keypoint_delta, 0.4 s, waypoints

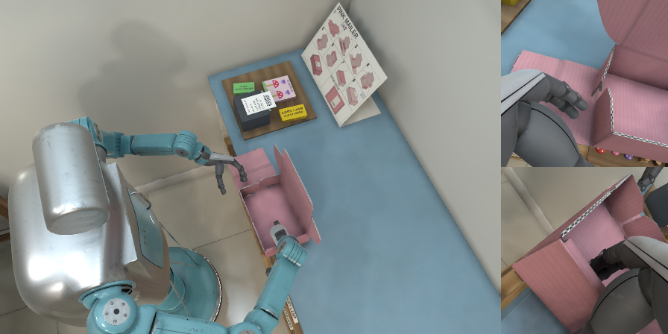R 60 1331 369, 23 97 -1, -41 10 91, 82, tips 15 -1 124, 21 96 126, 4 95 125. L -108 1280 564, 34 59 -73, -66 -40 -64, 83, tips 15 2 124, 21 -96 125, 4 -95 125. Base. Camera 1354, -4 90 44, 100 4 0

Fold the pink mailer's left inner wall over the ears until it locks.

R497511502505495489502503496t500500500i502504499m500500500 L476488521478535516498513520t500502500i500498500m500498500 B500499500
